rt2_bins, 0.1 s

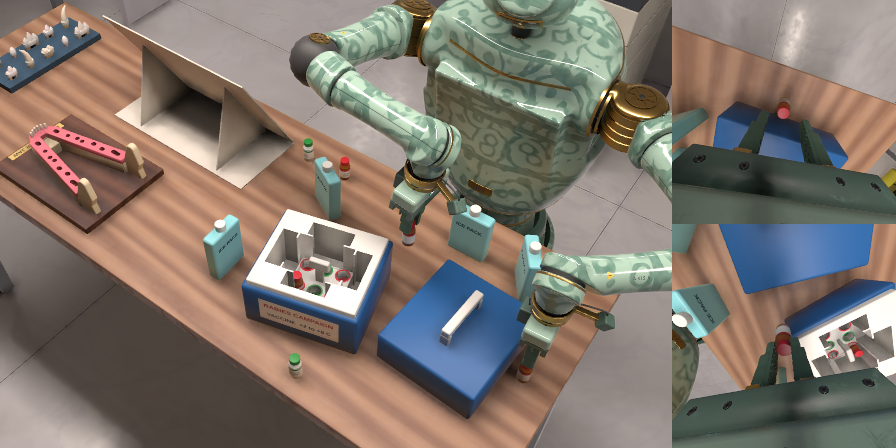R 465 -2 189, 1 -11 -99, 100 -4 1, 19. L 515 295 100, -1 0 -100, 100 8 -1, 44. Base. Camera 1271 422 1215, -53 -39 -75, -59 80 0

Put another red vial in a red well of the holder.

0 137 115 135 130 126 109 222 128 127 124 128 128 128 154 128 128 128
